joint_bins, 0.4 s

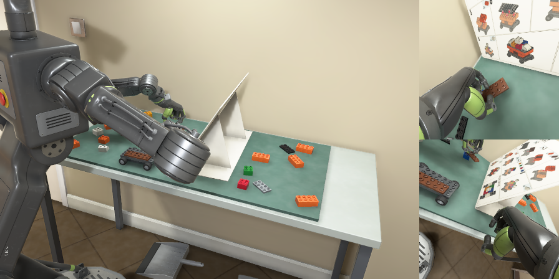R joints 26 78 -63 136 25 -49 61, 333 -239 61, -3 7 -100, 96 27 -1, 11, tips 18 29 106, 18 65 108, 6 44 74, -10 41 64, -22 40 58. L joints 47 18 -57 86 21 -74 47, 567 52 60, 0 0 -100, -99 11 0, 7, tips 17 -31 106, 18 -63 108, 6 -45 63, -10 -43 57, -22 -41 51. Torso joints 459. Base. Camera -325 -980 693, 65 61 -45, 69 -72 4

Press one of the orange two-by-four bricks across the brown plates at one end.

135 140 139 90 154 138 135 30 128 128 128 128 128 128 128 128 128 128 127 128 128 128 129 117 125 118 165 111 94 158 0 128 128 128 128 128 128 128 127 128 128 128 128 128 128 128 128 128 128 128
